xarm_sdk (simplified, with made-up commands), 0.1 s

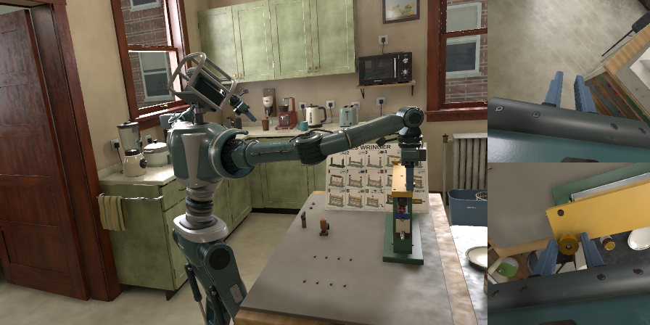R 393 -678 262, 0 0 -100, 81 59 0, 38. L 531 392 386, 63 -16 -76, -25 -97 0, 20. Base. Camera -617 -1407 655, 49 84 -23, 85 -52 -10
right.set_servo_cartesian([393.5, -677.8, 262.4, -179.8, 0.1, 126.0])
right.set_gripper_position(295)
left.set_servo_cartesian([530.9, 391.9, 386.0, -179.6, -40.3, -14.6])
left.set_gripper_position(154)
base.move(0.0, 0.0, 0.0)

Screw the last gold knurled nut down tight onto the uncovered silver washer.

right.set_servo_cartesian([393.8, -676.9, 262.4, -179.8, 0.1, 113.5])
right.set_gripper_position(164)
left.set_servo_cartesian([530.9, 392.0, 385.9, -179.7, -40.3, -14.6])
base.move(-0.1, -0.2, 0.0)
